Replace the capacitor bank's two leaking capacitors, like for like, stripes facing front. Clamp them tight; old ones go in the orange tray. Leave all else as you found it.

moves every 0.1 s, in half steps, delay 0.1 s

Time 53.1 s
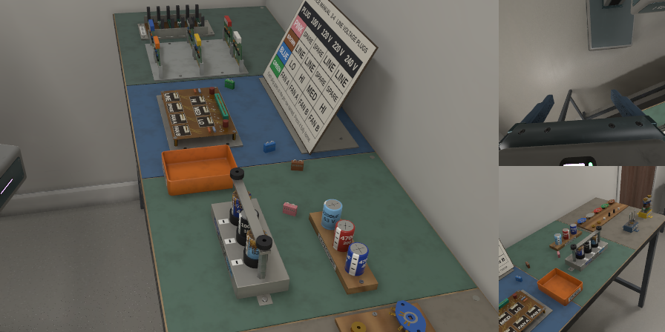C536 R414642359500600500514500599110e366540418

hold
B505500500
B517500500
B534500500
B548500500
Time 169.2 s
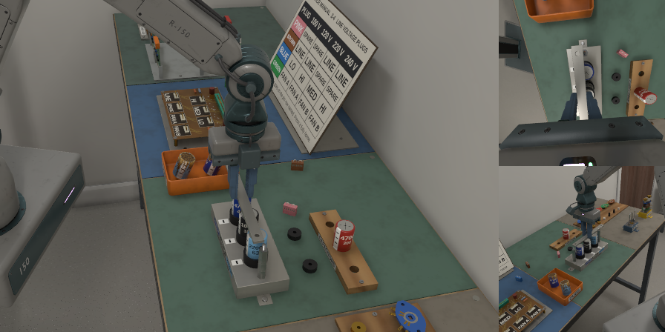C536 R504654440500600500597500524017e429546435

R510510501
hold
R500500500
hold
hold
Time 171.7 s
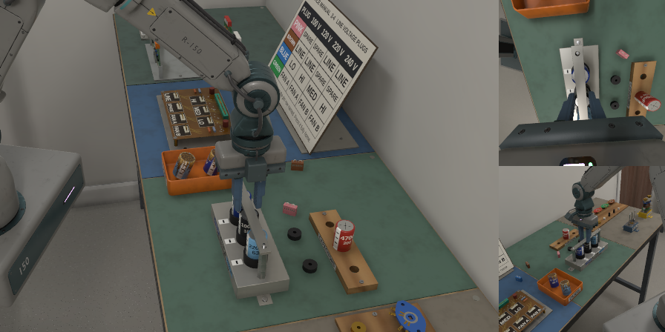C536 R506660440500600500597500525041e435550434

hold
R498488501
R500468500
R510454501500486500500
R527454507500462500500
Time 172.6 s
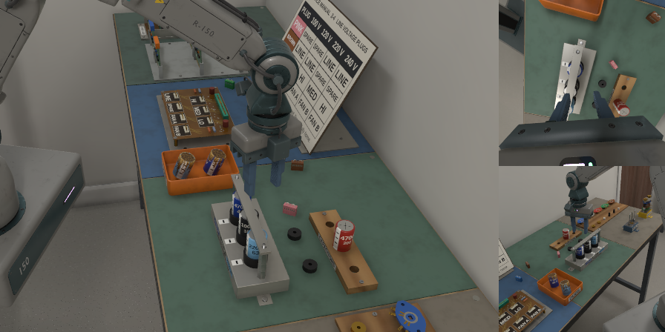C536 R513651442500600500580500561044e437551432

R555514515500404500500
R548524512502402499500
R538540510502402499500e543546471
R529562506502402499500e544550468
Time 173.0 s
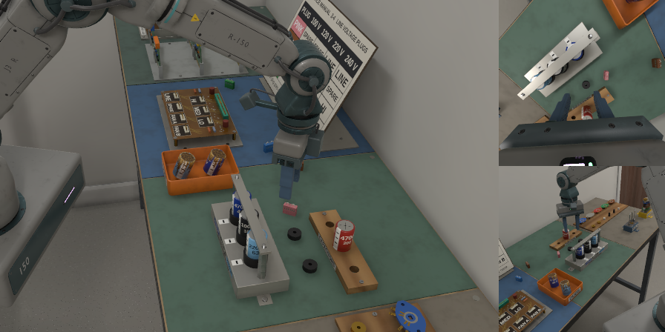C536 R524653445500600500532500595044e447559428

R516576504500408500500e539548471
R506578503500418500500
R501568502500434500500
R500550500502450499500
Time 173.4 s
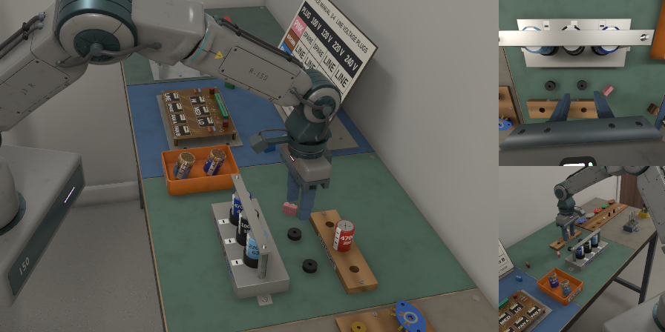C536 R529667447499600500461500592044e455569423

R499528498502470499500
R498512501
hold
R500500500
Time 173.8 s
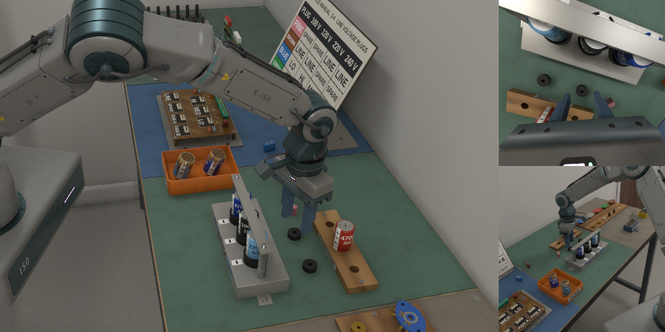C536 R529674446500600500440499580044e458573420

hold
hold
hold
hold
R499516498
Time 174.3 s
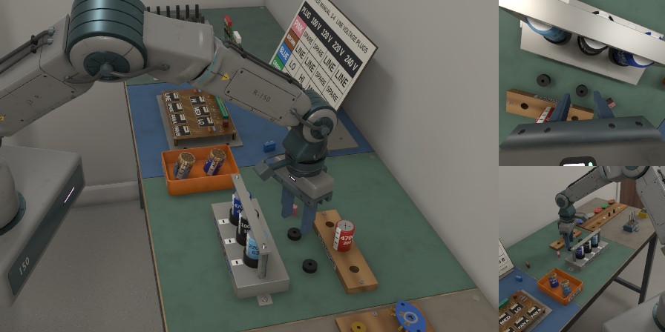C536 R529675446500600500440499580044e458573420

R499534498
R499542498
R500534500
R499518498
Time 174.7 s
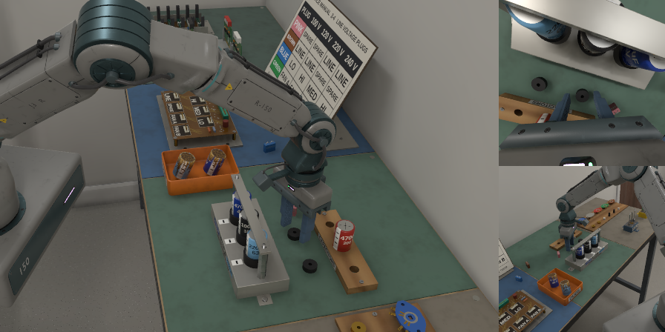C536 R529681446499600500440499580044e459575420

hold
R500500500
hold
R500500500
R500500500500498500471
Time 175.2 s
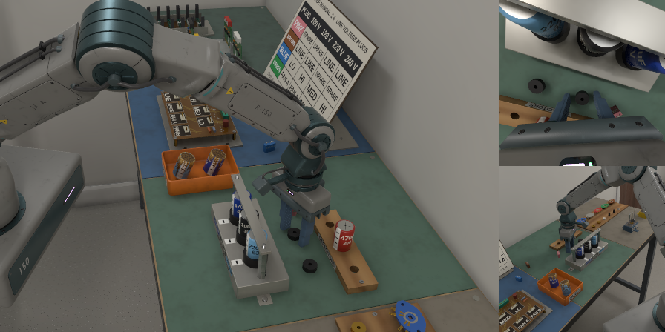C536 R529682446500600500440499580044e460576420

hold
hold
hold
R500490500500490500500
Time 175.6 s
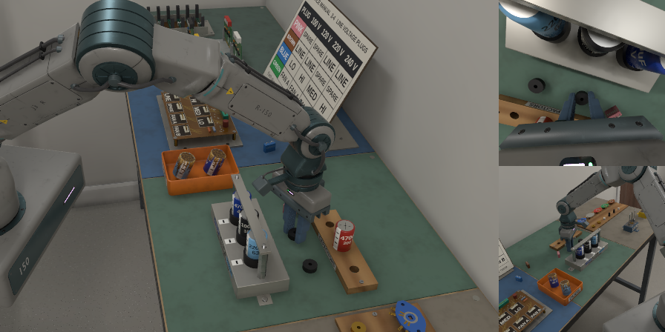C536 R529682446500600500439499580023e460577420

R500472500500472500500
R502448499499448498500
R500428500500426500500
R500416500500410500500e476482470
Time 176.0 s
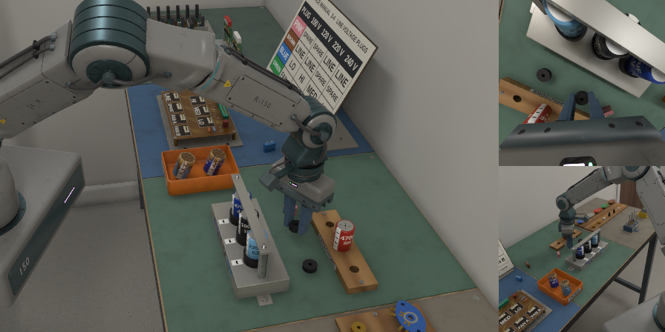C536 R529675446500600500421500562023e458575419

R497412499500404500500
R492416502500402500500
R480428509500402500500
R460448518501402502500
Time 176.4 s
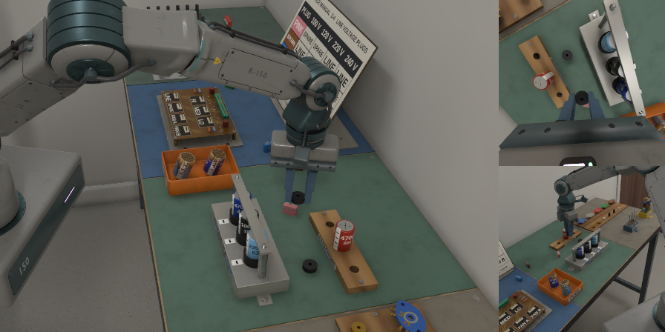C536 R528658446500600500400500500023e453571414

R439468526501402502500e465478471
R423484535501402502500e463478471
R413496541500402500500e462478473
R413500541500408500500
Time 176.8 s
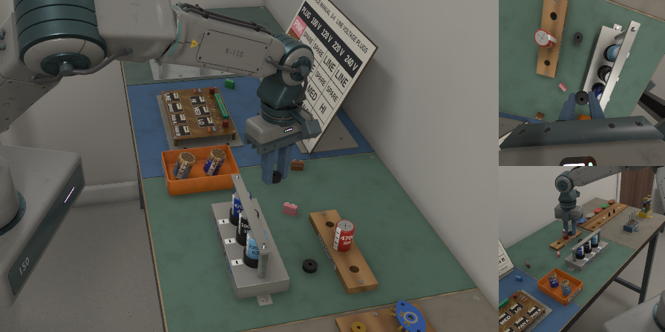C536 R515652452500600500423500436023e447566409

R417502536501416502500
R434502529501432502500
R452502521501450502500
R470502512501470502500
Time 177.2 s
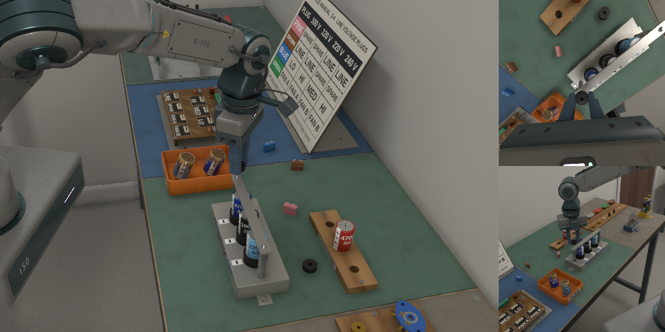C536 R501653459500600499463500407023e440562405

hold
R498500501
R501500502500500500500
hold
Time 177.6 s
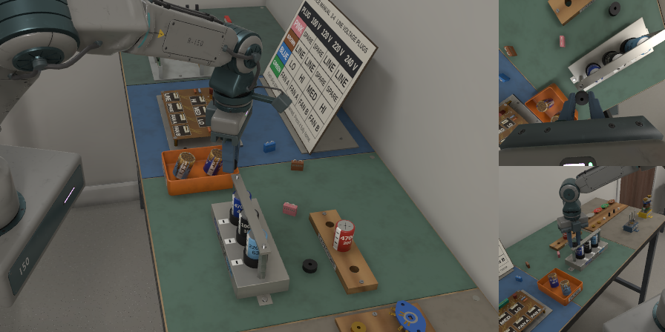C536 R498653460500600500476500403023e439562404

R500500500
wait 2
R510504497
R520510495
R520514495
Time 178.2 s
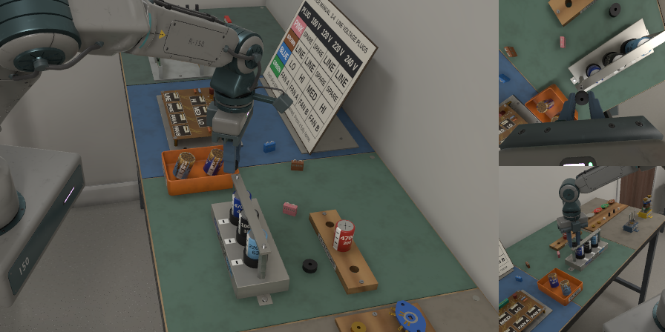C536 R498653460500600500476500403023e440563404

R512514498
R503514498
R502512499
R500508500
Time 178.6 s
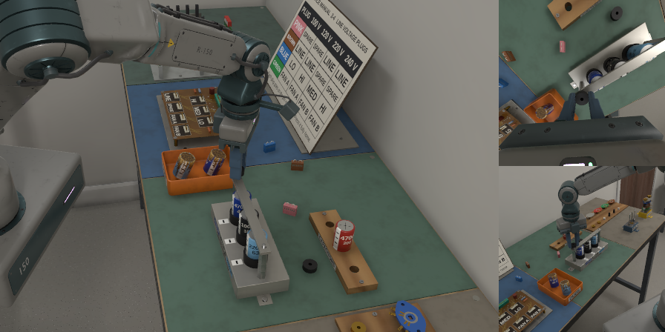C536 R501656460500600500476500403023e442565404

hold
hold
R500504500502512499500
R500504500502530499500
R500504500500564500500e492484518
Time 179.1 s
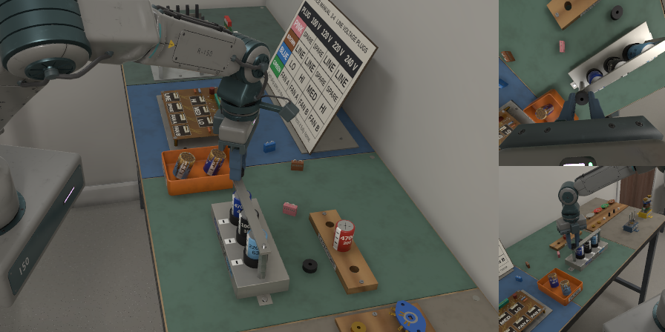C536 R501657460500600500476500403023e442565404

R500504500500598500500
R500504500500616500500
R500504500500620500500
R500504500500620500500
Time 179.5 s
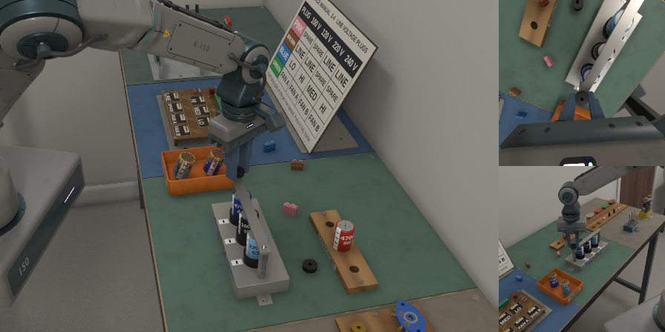C536 R501657460500600500432500427023e440560410

R501504502498620501500e489476541
R503502501498620501500
R503502501500620500500
R503502501498620501500
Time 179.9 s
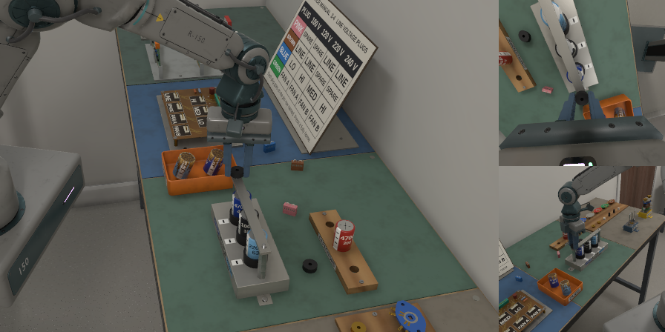C536 R501657459500600500401500511023e437555418

R503502501498620501500
R503502501500620500500
R503502501500620500500
R504502500500620500500e495492531
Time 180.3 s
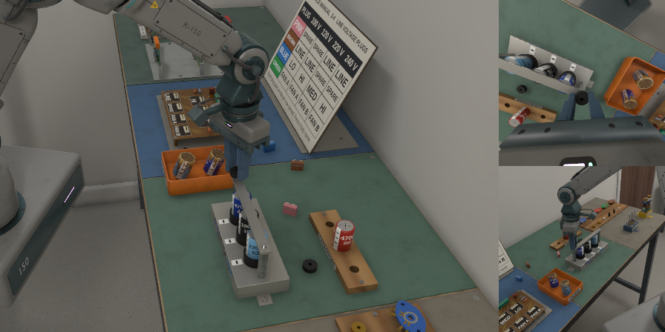C536 R501657460500600500440500580023e435551427

R504502500500622500500
R504502500500622500500
R503502498498620501500
R503502498500620500500
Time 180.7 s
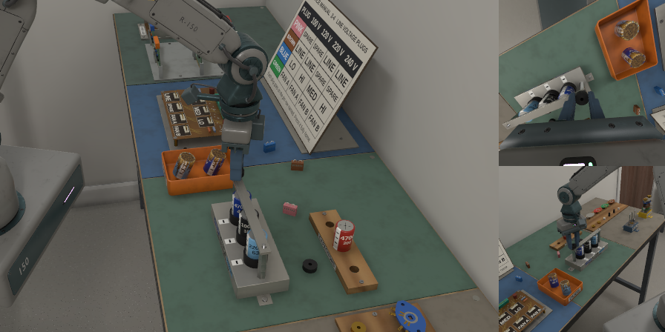C536 R500657460500600500519500598023e433549434

R503502498500620500500
R503502498498620501500e498496524
R503502498498620501500
R502500496498620501500
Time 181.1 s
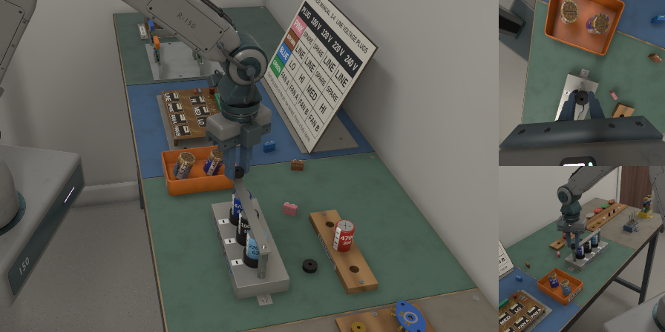C536 R501657460500600500585500552023e432548439

R502500496498620501500
R502500496498622501500
R502500496498622501500
R502500496498620501500
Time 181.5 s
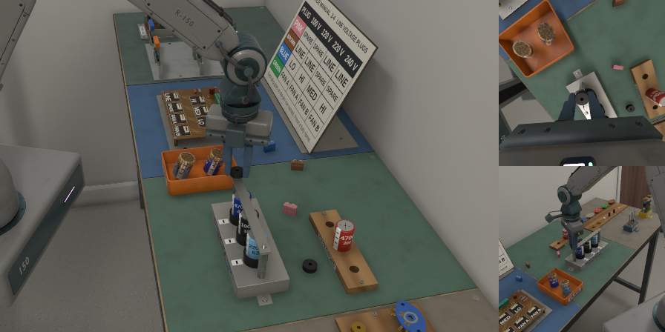C536 R501657460500600501596500472023e431547445

R501500497498612501500e499500519
R501500497498574501500
R501500497498532501500
hold
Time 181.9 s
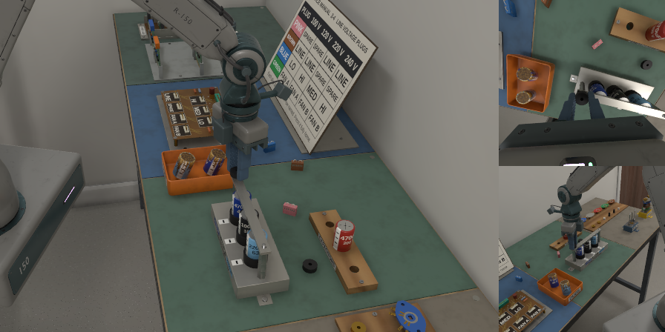C536 R501657460501600501554500416023e430547449

hold
R500500496498488501511
R500500496500470500500
R501500497501434502500
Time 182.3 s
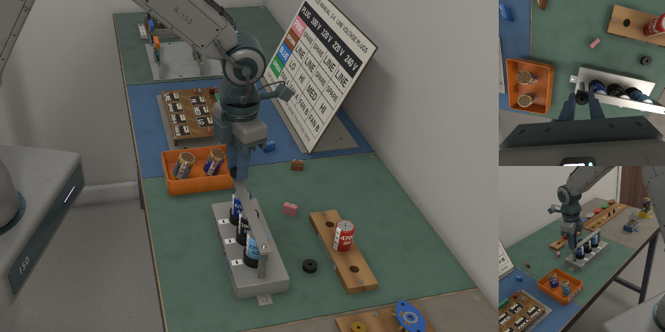C536 R501657460501600500552500415023e430547449

R500500500500404500500
R500500500500386500500
R498500501500382500500
R500500500500380500500
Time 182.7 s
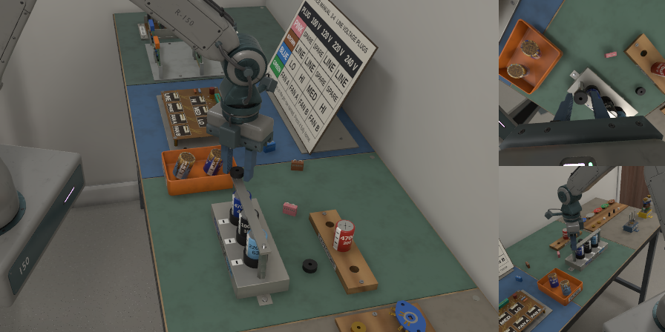C536 R501657459500600500592500460034e431547445

R500500500500382500500
R500500500500382500500
R500500500501382502500e506506467
R500500500501382502500
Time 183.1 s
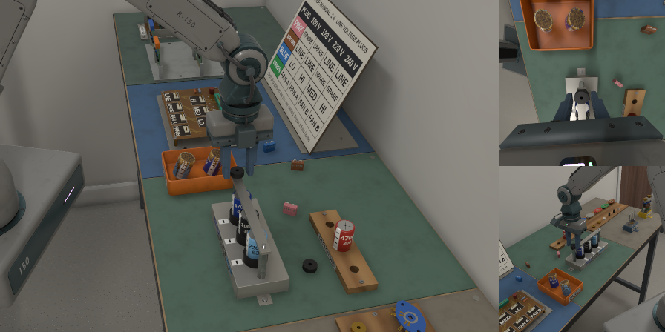C536 R501657459500600500591500540034e432547441

R499500498500382500500
R498500501502382499500
R498500501502380499500
R502500499500380500500
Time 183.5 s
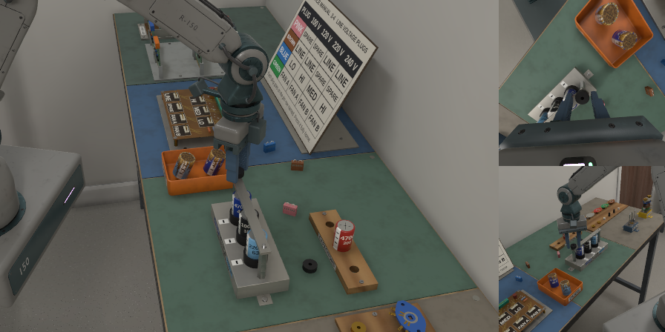C536 R501657460500600500532500595034e433548435

R500500500500382500500e511512464
R500500500500382500500
R499500498500382500500
R500500500500382500500
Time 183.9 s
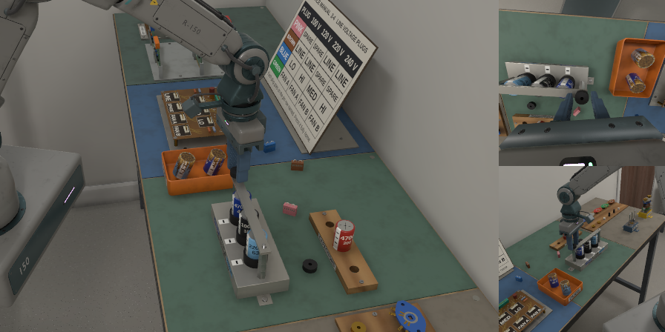C536 R501657460500600500452500587034e434550428

R499500503500382500500
R500500500500382500500e514520455
R499500498500382500500
R499500498501382502500
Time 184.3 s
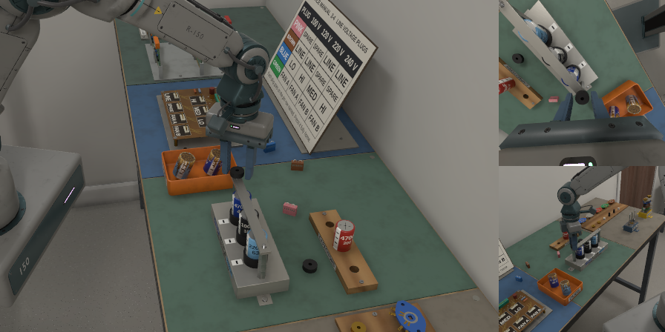C536 R501657460500600500406500533034e437553420

R500500500501382502500
R501500502502382499500
R500500500502382499500
R500500500500382500500e517536453
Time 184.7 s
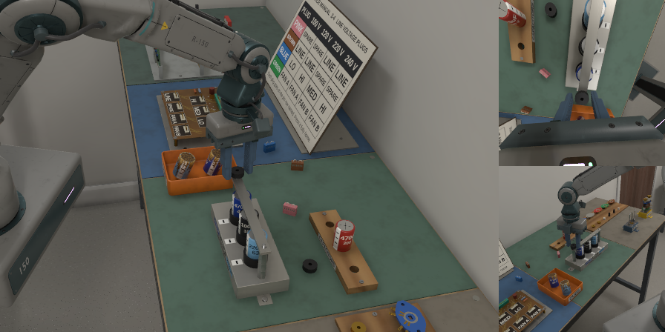C536 R501657460500600500417500444034e439559411

R500500500500388500500
R500502500500428500500
R499500498500470500500
hold
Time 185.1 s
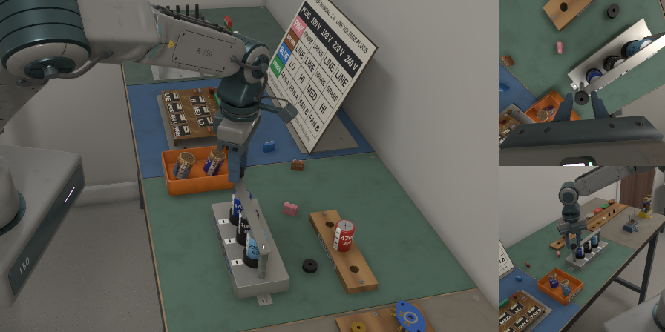C536 R501657459500600500474500403034e443565403

hold
R500500500
R500500500500508500481
R500500500500518500500
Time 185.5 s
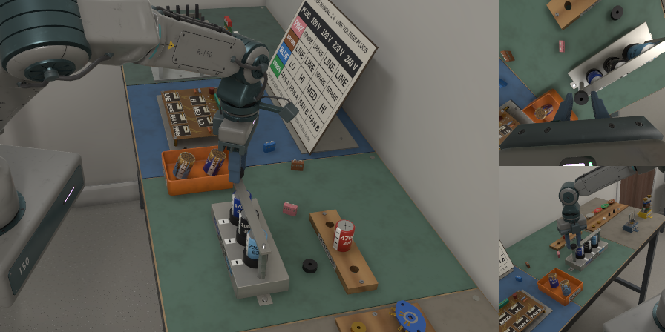C536 R501657459500600500476500403034e443565403

R500500500500546500500
R500500500500582500500
R500500500500608500500
R500500500500618500490e484468541
